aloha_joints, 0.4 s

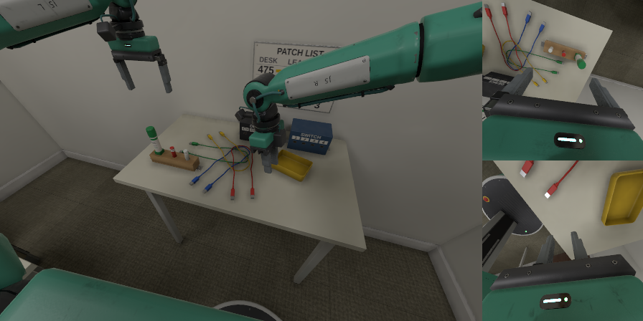R joints 124 6 -121 95 -53 78 3, 517 0 161, -10 -21 -97, 92 -39 -1, 32. L joints 131 51 -114 85 -66 101 -149, 600 379 330, 0 0 -100, 0 100 0, 110. Torso joints 515. Camera 136 17 531, 71 14 -69, 19 -98 0
[2.286, 0.889, -1.994, 1.489, -1.154, 1.758, -2.597, 1.00, 2.166, 0.104, -2.111, 1.652, -0.931, 1.368, 0.059, 0.29, 0.515]

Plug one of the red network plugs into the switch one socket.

[2.286, 0.889, -1.994, 1.489, -1.154, 1.757, -2.596, 1.00, 2.075, 0.002, -2.201, 1.505, -0.786, 1.322, 0.470, 0.29, 0.516]
